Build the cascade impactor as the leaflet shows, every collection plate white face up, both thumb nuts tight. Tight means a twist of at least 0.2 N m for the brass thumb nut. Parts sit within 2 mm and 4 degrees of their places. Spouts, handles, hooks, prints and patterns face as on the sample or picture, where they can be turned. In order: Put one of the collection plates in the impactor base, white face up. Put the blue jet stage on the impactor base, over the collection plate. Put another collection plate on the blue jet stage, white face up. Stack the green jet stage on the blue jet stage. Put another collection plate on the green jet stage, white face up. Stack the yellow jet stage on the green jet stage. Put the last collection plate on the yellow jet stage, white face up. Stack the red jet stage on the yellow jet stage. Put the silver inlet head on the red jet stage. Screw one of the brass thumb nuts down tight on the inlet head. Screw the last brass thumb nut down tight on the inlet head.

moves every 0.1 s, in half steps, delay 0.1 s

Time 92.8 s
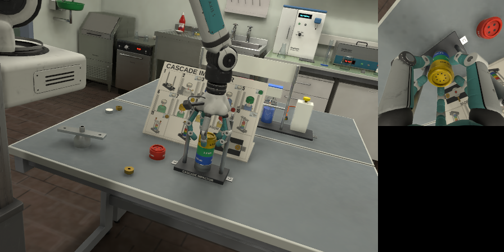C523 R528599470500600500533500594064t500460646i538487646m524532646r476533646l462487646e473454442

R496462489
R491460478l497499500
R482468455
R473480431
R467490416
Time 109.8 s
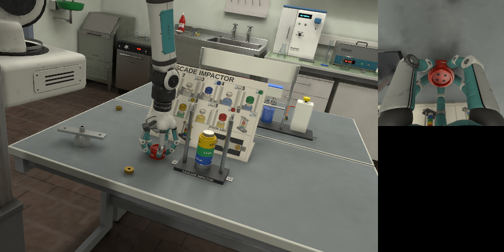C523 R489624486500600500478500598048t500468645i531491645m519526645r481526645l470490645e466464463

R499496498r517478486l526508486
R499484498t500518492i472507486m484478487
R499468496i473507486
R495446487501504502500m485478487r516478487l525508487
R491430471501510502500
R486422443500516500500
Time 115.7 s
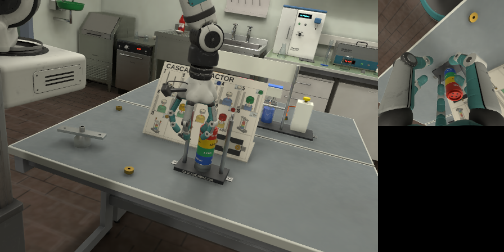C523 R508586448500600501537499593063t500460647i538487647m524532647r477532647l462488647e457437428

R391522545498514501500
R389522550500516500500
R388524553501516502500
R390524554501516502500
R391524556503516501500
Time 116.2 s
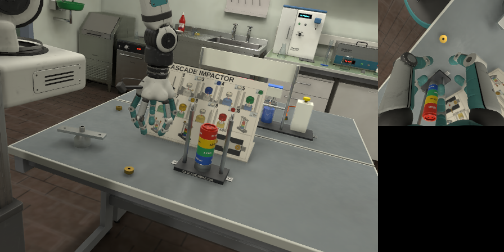C523 R479592462500600499550501587063t500460647i538487647m524532647r477533647l462488647e449435439

R391524556503516501500
R391524556501518502500
R389524557501518502500
R390522558503516501500
R393522555503514501500
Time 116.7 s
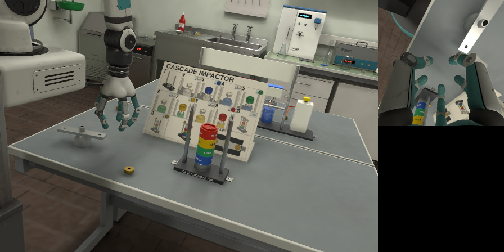C523 R449599477500600500563500578063t500460647i538487647m524532647r477533647l462488647e436438455

R396522554501512502500
R408520549501510502500
R424516543501508502500
R443512531501506502500
R463508521
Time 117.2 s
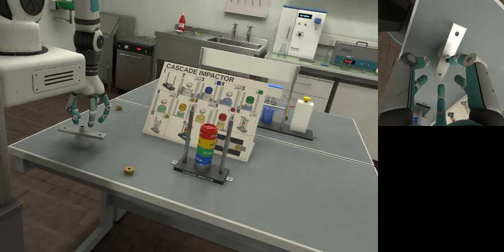C523 R427604490500600500570500572063t500460647i538487647m524532647r477533647l462488647e422442466

R478504511501502502500
hold
hold
R501498497502500499500
hold
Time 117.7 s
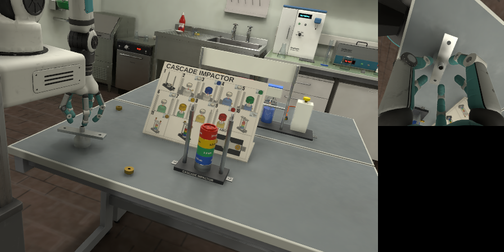C523 R424604491500600500570500571063t500460647i538487647m524532647r477533647l462488647e421443467

hold
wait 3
R504498499
hold
hold
hold
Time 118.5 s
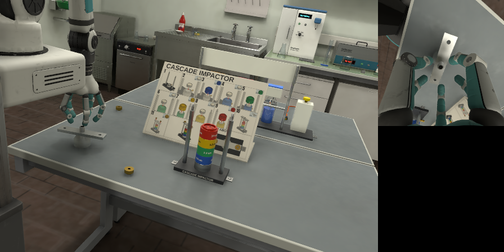C523 R424604491500600500570500571063t500460647i538487647m524532647r477533647l462488647e421443467

R501512497t500504500i496502500m498497500r502496500l503501500
R503528497t500507500i493503500m495494500r504494500l507502500
R503536497t500510500i490503500m494492500r506491500l510503500
R501534497t500511500i489503500m493491500r507490500l511504500
R501526497t500511500i488504500m493490500r507490500l512504500
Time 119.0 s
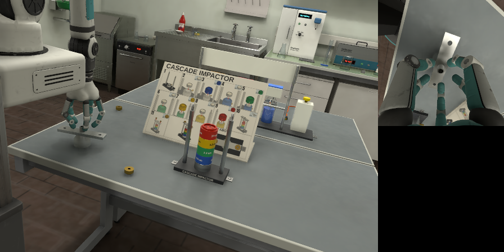C523 R425611491500600500570500571045t500470647i529490647m518525647r482525647l471490647e422448473

R501516497500500500500t500512500i488504500m493490500r507490500l512504500
Rt500512500i488504500m492490500r507490500l512504500
Rt500511499i491503499m492490499r507490499l511504499
Rt500509495i487504493m492489493r508489493l513504493
Rt500518487i474508481m485479481r516479481l525508481
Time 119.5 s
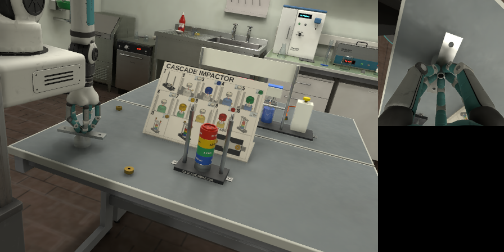C523 R424614491500600500570500571013t500484647i516495647m508512647r492511646l486496646e422450475

Rt500526479i464511467m480472469r520472469l533510469
Ri465511469m481473472r519473472l532509472
Rt500526480i464512466m481471470r520473470l533509470
Rt500526480r520473470
Ri463511466
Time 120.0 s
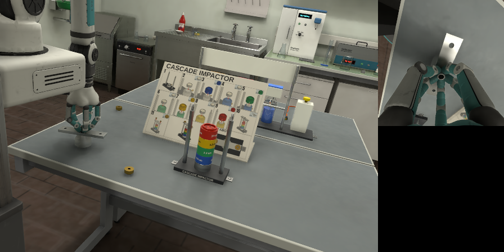C523 R425614491500600500570500571010t500486645i514496645m506511644r493509643l488497643e422451475

hold
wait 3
R499494498i463512465m483470470
hold
hold
hold
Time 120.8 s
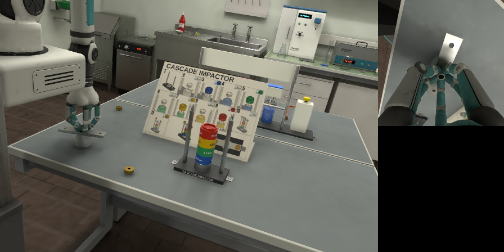C523 R424614491500600500570500571009t500486645i514496645m506511644r493509643l488497643e422450475

R500482496
R502464495
R510444494
R523430489500502500500t500527479i462511464r520473471l533508471
R551430476500504500500
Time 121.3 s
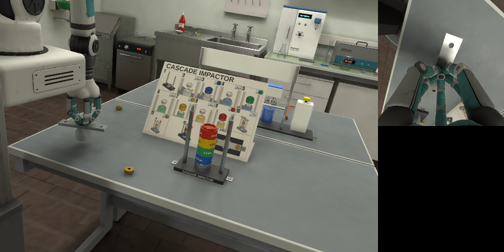C523 R427603490500600500571500571009t500486645i514496645m507511644r493509643l488497643e422442466

R577436466500504500500
R595446456500506500500
R602452453500506500500
R606454452500506500500
R608456451499506498500m484470471l533507471
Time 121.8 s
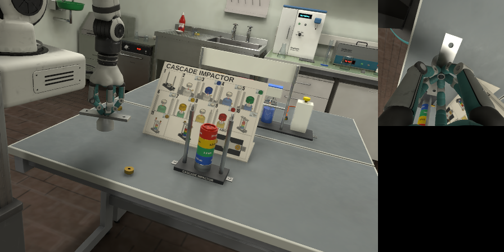C523 R451590480499600501574500567009t500486645i514495645m507511644r493509643l488497643e433432447

R609458449499506498500
R609458450499508498500
R610458452499508498500i462512463
R610460452497506499500
R610460452497506499500
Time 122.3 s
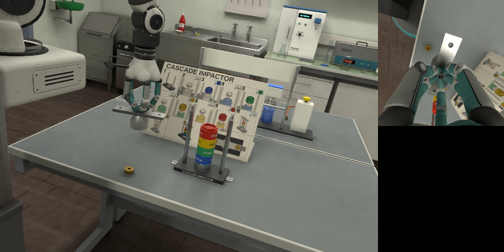C523 R479579467499600500578500562009t500486645i514495645m507511644r493509643l488497643e440429433

R611460454499506498500
R612460456499508498500
R611460459499506498500
R610460468499504498500i462513462r519474472
R603464479499504498500
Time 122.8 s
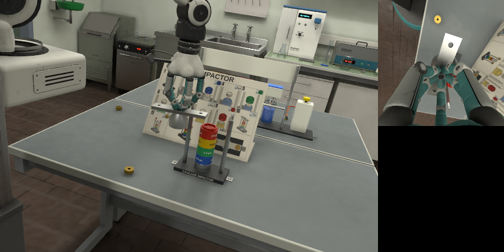C523 R509569456499600501582500558009t500486645i514495645m507511644r493509643l488497643e447431427

R585472499499504498500
R563480518
R538488526
R518492523
R505496513
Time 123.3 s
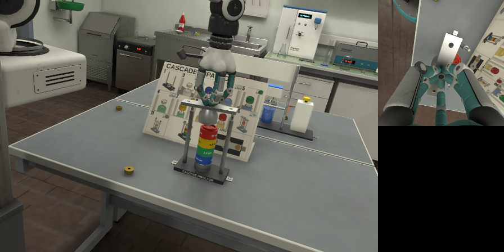C523 R524566460500600500583500556009t500486645i514496645m507511644r493509643l488497643e454435429

hold
hold
Rt500528478i461512461m484470471r519474473l533506472
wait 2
R497496499
R496496500
hold
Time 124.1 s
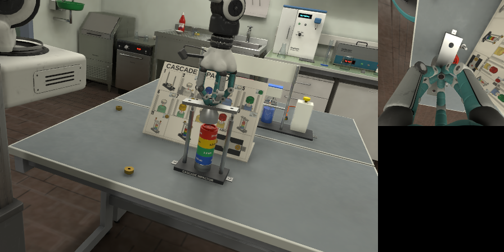C523 R524566460500600500583500556009t500486645i514495645m507511644r493509643l488496644e455435429

R497496499
hold
hold
Ri461513460m485469472
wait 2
R502496510500502500500
R510496524
R515498537
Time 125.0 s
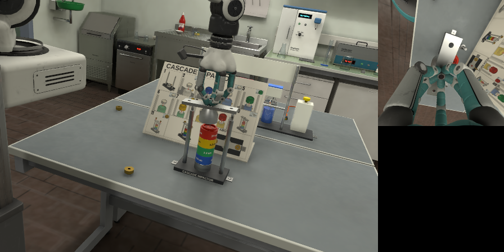C523 R525566462500600500583500556010t500486645i514496645m507511644r493509643l488496643e456436431

R514500542500502500500
R510506531t500528477i461512459r518475474l532506472
R505514513
R501518502
R497518499t500528478i461512461
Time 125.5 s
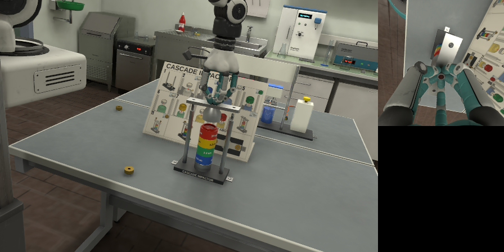C523 R528569469500600500584500555010t500486644i514495645m507511644r493509643l488496644e460440435

R497514499
R497512499
R499510498
R499508498
hold
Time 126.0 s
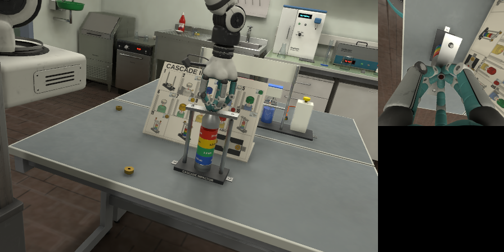C523 R528574469500600500584500555010t500486644i514495645m507511644r493509643l488496644e462441436

hold
hold
R497498499t500515490i477508483m491483488r510486489l518503488
R497498499500502500500t500501500i499500500m500499500r500499500l501500500
Rt500499500i501500500m501500500r500501500l499500500
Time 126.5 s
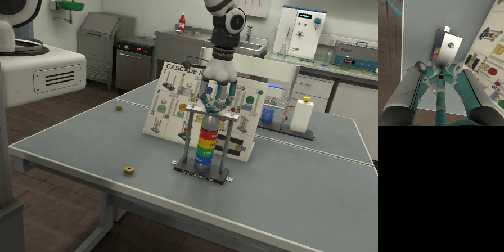C523 R528575469500600500584500555010t500485645i514495645m507511644r493510644l488496644e462442436

Rm501500500
Rt500500499i500500499m500500499r500500499l500500499
Rt500500499m500500499r500500499
Rt500499499i500500499m501501499r499501499l499499499
R497492499
R497478499t500494500i506498499m504505500r496505500l494497500
R494464502t500490502i510497501m507508502r493509502l489496502
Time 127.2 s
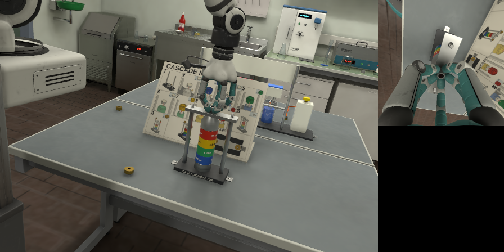C523 R528573470500600500584500554017t500482644i517495645m509514644r491512643l485495644e461441435

R489454511500496500500t500487502i513496502m509511502r491512503l486495503
R475456523500490500500t500486502i514496502m509512502r490513503l485495503
R453468544500486500500t500487500i513496501m509512501r491512501l486496501
R433484565500482500500t500490500i511496500m507510500r493510500l489497500
R421496578500476500500m504506500l493498500
